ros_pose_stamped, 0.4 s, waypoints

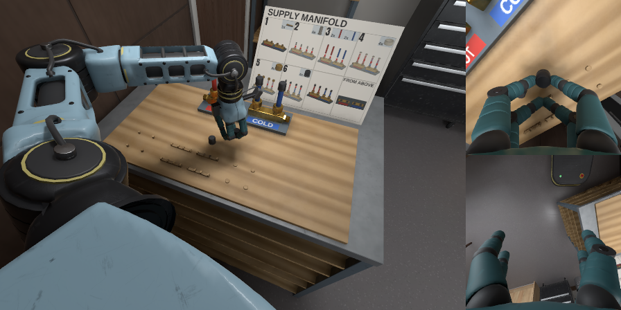R 447 -320 360, 0 0 -100, 0 100 0, 112, tips 19 -66 131, 19 66 131, -19 66 131, -19 -66 131. L 421 361 83, 0 0 -100, -32 -95 0, 16, tips 19 16 130, 19 -17 130, -19 -6 127, -19 5 126. Base. Head 44 53. Camera 107 52 564, 44 42 -80, 69 -72 0
right_pose: {position: {x: 0.4468, y: -0.3201, z: 0.3600}, orientation: {x: 0.000, y: -1.000, z: 0.000, w: 0.001}}
right_gripper: {position: 0.1117}
right_thumb: {thumb_x: 0.0186, thumb_y: -0.0659, thumb_z: 0.1311}
right_index: {index_x: 0.0186, index_y: 0.0658, index_z: 0.1312}
right_middle: {middle_x: -0.0186, middle_y: 0.0658, middle_z: 0.1312}
right_ring: {ring_x: -0.0186, ring_y: -0.0658, ring_z: 0.1312}
left_pose: {position: {x: 0.4207, y: 0.3612, z: 0.0829}, orientation: {x: 0.987, y: -0.162, z: 0.001, w: 0.002}}
left_gripper: {position: 0.0164}
left_thumb: {thumb_x: 0.0191, thumb_y: 0.0159, thumb_z: 0.1299}
left_index: {index_x: 0.0186, index_y: -0.0168, index_z: 0.1304}
left_middle: {middle_x: -0.0186, middle_y: -0.0057, middle_z: 0.1265}
left_ring: {ring_x: -0.0186, ring_y: 0.0050, ring_z: 0.1265}
base: {forward: 0.0000, left: 0.0000, turn_left: 0.000}
head: {pan: 0.763, tilt: 0.922}

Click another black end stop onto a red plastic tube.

right_pose: {position: {x: 0.4467, y: -0.3200, z: 0.3601}, orientation: {x: 0.000, y: -1.000, z: 0.000, w: 0.001}}
right_thumb: {thumb_x: 0.0186, thumb_y: -0.0658, thumb_z: 0.1312}
right_index: {index_x: 0.0186, index_y: 0.0657, index_z: 0.1312}
right_middle: {middle_x: -0.0186, middle_y: 0.0657, middle_z: 0.1312}
right_ring: {ring_x: -0.0186, ring_y: -0.0657, ring_z: 0.1312}
left_pose: {position: {x: 0.4840, y: 0.4353, z: 0.1713}, orientation: {x: 0.999, y: -0.032, z: 0.003, w: 0.002}}
left_gripper: {position: 0.0018}
left_thumb: {thumb_x: 0.0191, thumb_y: -0.0017, thumb_z: 0.1221}
left_index: {index_x: 0.0186, index_y: 0.0113, index_z: 0.1164}
left_middle: {middle_x: -0.0186, middle_y: 0.0101, middle_z: 0.1176}
left_ring: {ring_x: -0.0186, ring_y: -0.0108, ring_z: 0.1175}
